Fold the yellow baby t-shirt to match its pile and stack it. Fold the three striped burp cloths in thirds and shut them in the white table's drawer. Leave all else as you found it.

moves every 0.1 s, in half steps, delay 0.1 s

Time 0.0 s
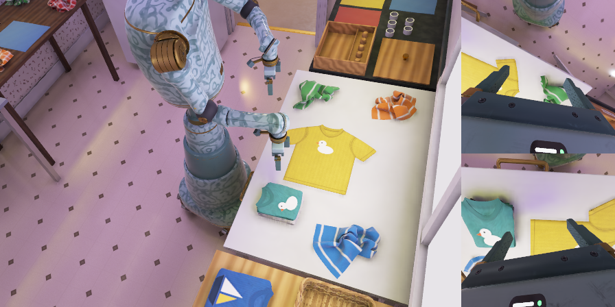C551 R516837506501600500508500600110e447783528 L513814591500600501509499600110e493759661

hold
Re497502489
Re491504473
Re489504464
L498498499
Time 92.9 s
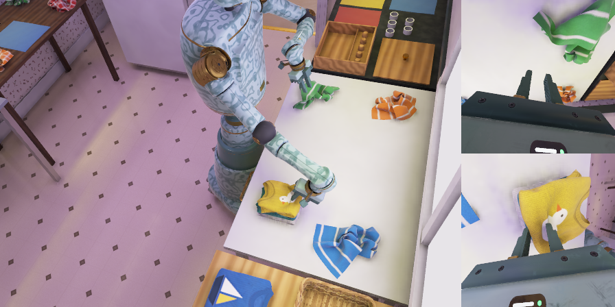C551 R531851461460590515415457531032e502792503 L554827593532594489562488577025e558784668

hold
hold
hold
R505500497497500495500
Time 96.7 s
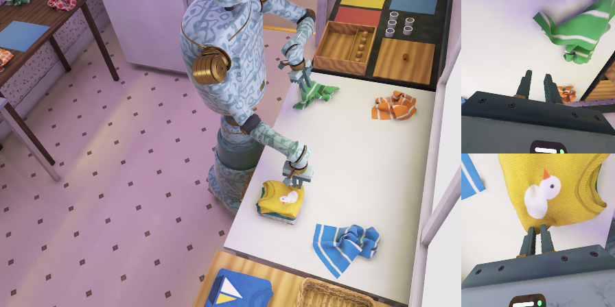C551 R533846475500600500406500535012e488808530 L554827593532594489562488577025e558784668

R500510500
R502510501
R502512501
R502512501
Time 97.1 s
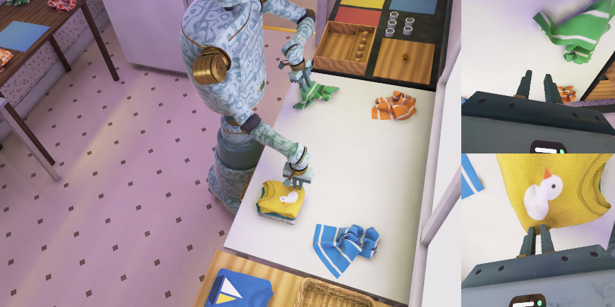C551 R533848475500600500406500535012e489808530 L554827593532594489562488577025e558784668

R502510501
R502510501
R500510500
R500512500
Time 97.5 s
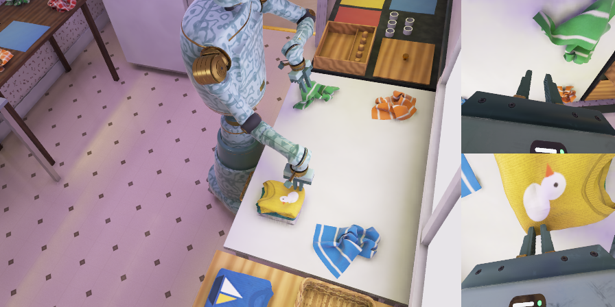C551 R534851475500600500406500535012e489808531 L554827593532594489562488577025e558784668

R500512500
R500510500
R502510501
R502510501
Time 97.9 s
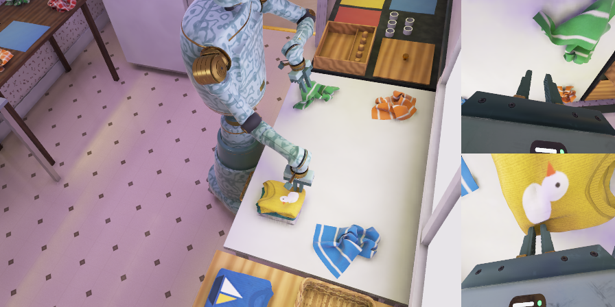C551 R534853475500600500406500535012e489808531 L554827593532594489562488577025e558784668

R499510502
R500500500
R498498499
hold
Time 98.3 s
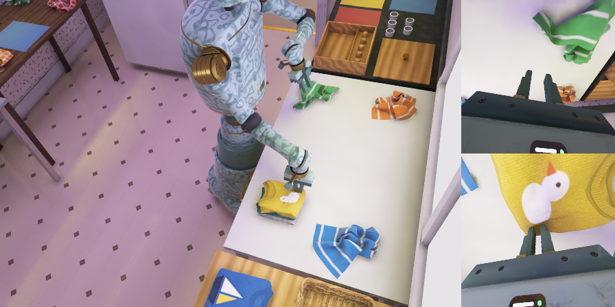C551 R534854475500600500406500535012e489808531 L554827593532594489562488577025e558784668

hold
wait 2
R499486502
R499472502
R502458501
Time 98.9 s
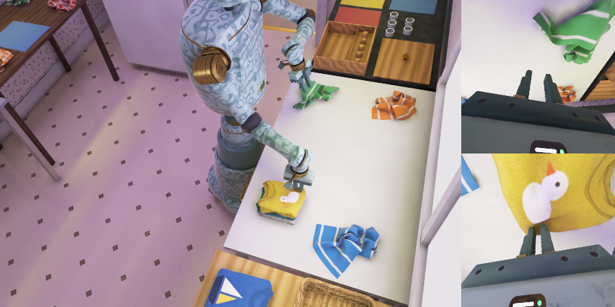C551 R534851475500600500406500535012e489808531 L554827593532594489562488577025e558784668

R503450503
R506448508499500496500
R510452515497500489500
R518454526496500486500
